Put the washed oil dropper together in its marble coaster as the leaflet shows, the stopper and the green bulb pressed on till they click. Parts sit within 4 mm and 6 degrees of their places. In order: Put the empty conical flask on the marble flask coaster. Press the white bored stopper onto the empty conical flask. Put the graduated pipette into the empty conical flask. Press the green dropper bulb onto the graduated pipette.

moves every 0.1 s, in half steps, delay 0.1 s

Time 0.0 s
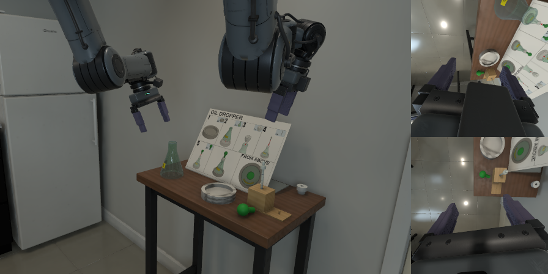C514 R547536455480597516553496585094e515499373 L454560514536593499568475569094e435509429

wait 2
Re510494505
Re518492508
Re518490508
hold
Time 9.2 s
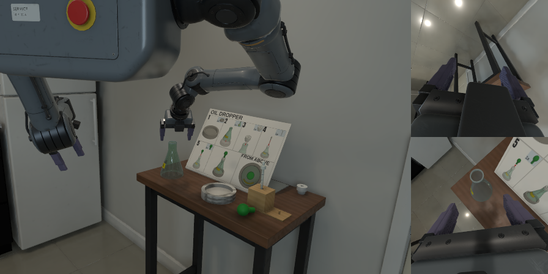C514 R470574534486580558597500524094e545508452 L373602525532593517525475594094e399550443

R489488559500502500500
R492490551
R494494536
R497496518
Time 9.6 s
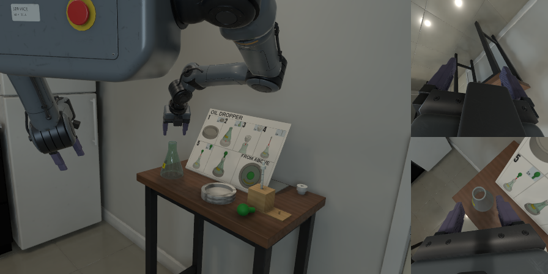C514 R468572545486581557597500523066e537506457 L373601526532593517525475594094e399550443

hold
hold
hold
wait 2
R496524512
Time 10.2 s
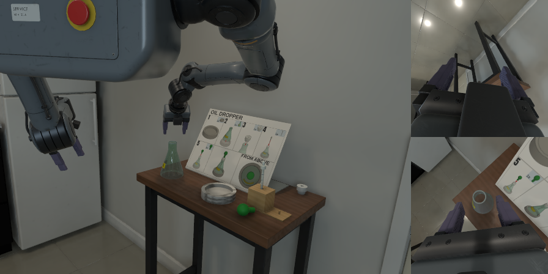C514 R467571547486581557597500523066e535505458 L373601526532593517525475594094e399550443

R492546523
R489562529
R491570533
R493562529
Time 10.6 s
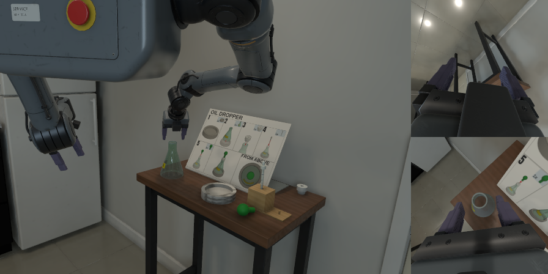C514 R466580551486581557597500523066e530508459 L373601526532593517525475594094e399550443

R495548521
R498526512
hold
hold
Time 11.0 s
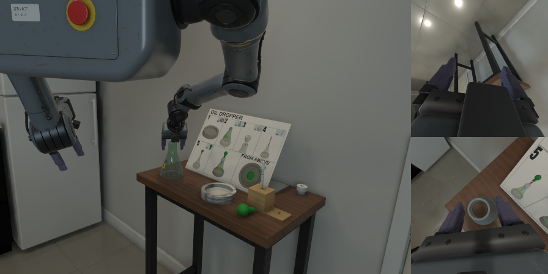C514 R465591556486581557597500523066e521510460 L372601526532593517525475594094e399550443

R500500500500500500463
hold
hold
hold
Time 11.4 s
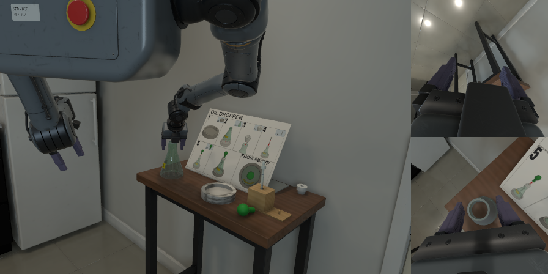C514 R465591556486581557597500523060e521510460 L373601526532593517525475594094e399550443

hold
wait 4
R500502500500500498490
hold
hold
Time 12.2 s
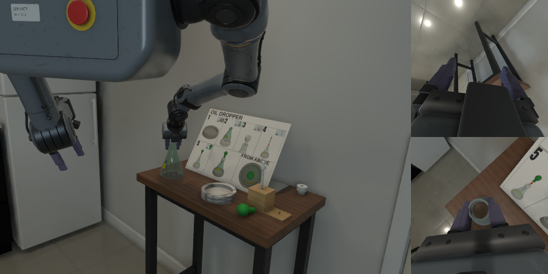C514 R464591556486581557597500523035e521510460 L373601526532593517525475594094e399550443

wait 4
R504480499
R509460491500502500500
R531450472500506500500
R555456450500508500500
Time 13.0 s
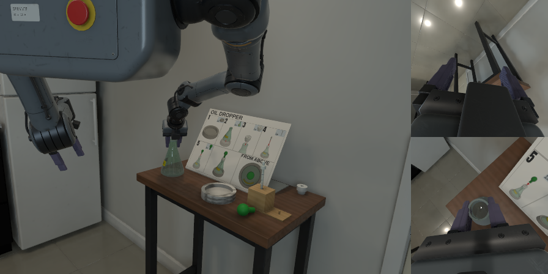C514 R466585554487581558598500522036e528508459 L373601526532593517525475594094e399550443

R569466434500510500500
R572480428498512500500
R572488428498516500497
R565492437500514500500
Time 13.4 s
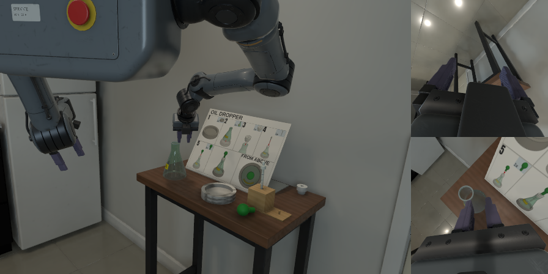C514 R479579542491581558599500515025e543508453 L373602526532593517525475594094e399550443

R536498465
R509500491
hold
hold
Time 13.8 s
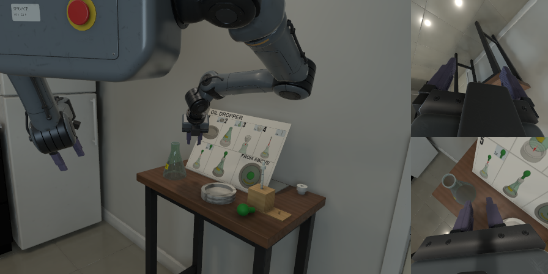C514 R488577533495581559600500509029e552509447 L373602526532593517525475594094e399550443

hold
R481498515500496500534
R458496532500492500537
R436496547500488500500
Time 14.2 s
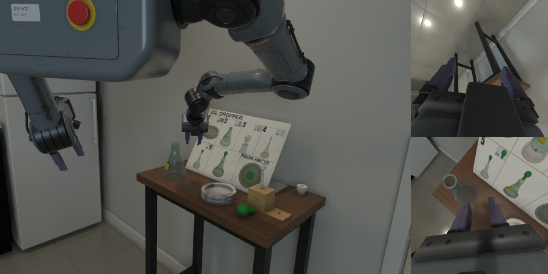C514 R486577535494581559599500510043e551508448 L373602525532593517525475594094e399550443

R427496553500484500500
R438494545500486500500
R457496532500490500500
R479500515
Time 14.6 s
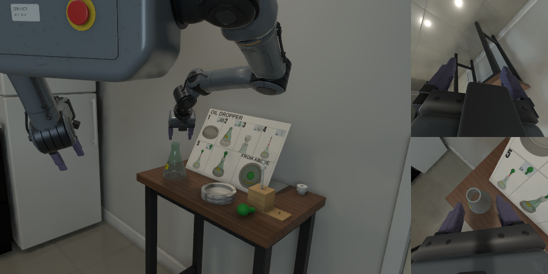C514 R472576545488581558598500520066e538507456 L372601526532593517525475594094e399550443

R493500505
hold
hold
R499516508
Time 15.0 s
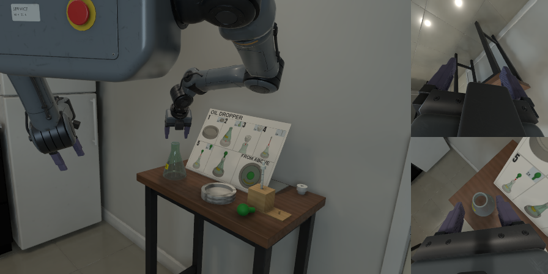C514 R469576547487581558598500522066e535507458 L373602526532593517525475594094e399550443

R497534516
R495548521
R494554523502500502500
R495548519
